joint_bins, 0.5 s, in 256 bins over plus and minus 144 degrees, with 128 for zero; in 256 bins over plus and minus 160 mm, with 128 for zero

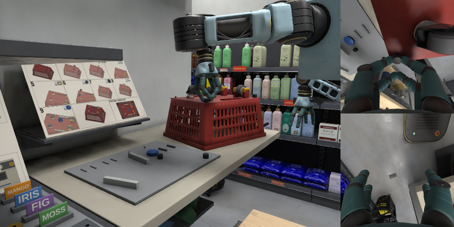R joints -11 15 7 126 18 -115 -87, 333 -302 46, 0 0 -100, 0 100 0, 112, tips 19 -66 131, 19 66 131, -19 66 131, -19 -66 131. L joints 78 61 -79 113 -86 103 -45, 387 254 202, -23 5 -97, -13 -99 -2, 12, tips 19 14 130, 19 -15 130, -19 -5 127, -19 5 128. Torso joints 741. Base. Camera -363 887 303, 84 -51 -17, -52 -85 0

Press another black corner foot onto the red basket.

128 128 128 128 128 128 128 255 128 128 128 128 128 128 128 128 128 128 128 128 128 128 128 129 129 129 128 0 127 143 135 128 104 141 128 112 139 128 145 138 128 128 128 128
